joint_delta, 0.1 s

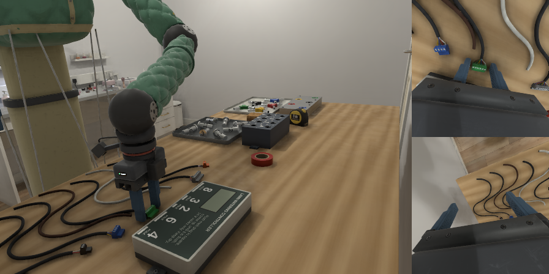R joints -6 32 -1 127 36 -115 21, 512 -386 205, 0 0 -100, 0 100 0, 110. L joints 49 4 -78 64 -131 79 -103, 761 -168 15, 0 1 -100, -28 96 0, 44. Torso joints 943. Camera 1200 -471 339, -62 71 -32, 76 64 -6

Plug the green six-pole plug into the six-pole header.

L500499500497500500499460
